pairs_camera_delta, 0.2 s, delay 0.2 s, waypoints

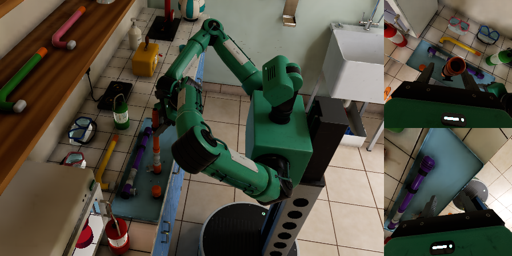R -117 -25 1511, -6 73 68, 77 -39 50, 59. L -138 -5 1251, -62 64 46, -17 -68 71, 70. Camera 2022, 5 -73 -69

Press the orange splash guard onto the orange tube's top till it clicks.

R: position x=+1 y=+0 z=+0 rotation rx=+0.0 ry=-0.2 rz=+0.1 | L: position x=+5 y=-2 z=+0 rotation rx=+0.2 ry=+0.0 rz=+0.0 grip=-1
